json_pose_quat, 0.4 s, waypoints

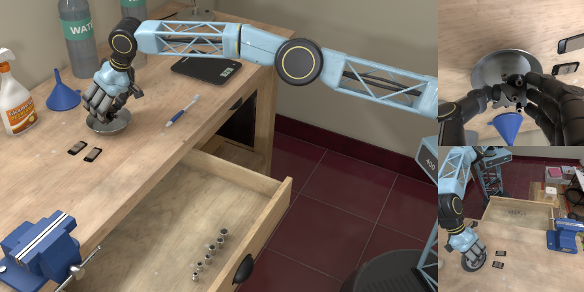R 959 -556 946, 31 -19 -93, 79 59 14, 53, tips 0 -41 175, 30 31 178, 0 35 178, -30 35 178. Camera 935 712 1823, -19 -74 -64, -97 25 0
{"arm": {"position": [0.959, -0.556, 0.946], "rotation": [0.184, 0.451, 0.873, -0.012], "gripper": 0.053, "thumb": [0.000, -0.041, 0.175], "index": [0.030, 0.031, 0.178], "middle": [0.000, 0.035, 0.178], "ring": [-0.030, 0.035, 0.178]}}

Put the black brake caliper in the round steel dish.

{"arm": {"position": [0.961, -0.559, 0.941], "rotation": [0.189, 0.450, 0.873, -0.015], "gripper": 0.038, "thumb": [0.000, -0.014, 0.168], "index": [0.030, 0.016, 0.174], "middle": [0.000, 0.020, 0.175], "ring": [-0.030, 0.022, 0.175]}}
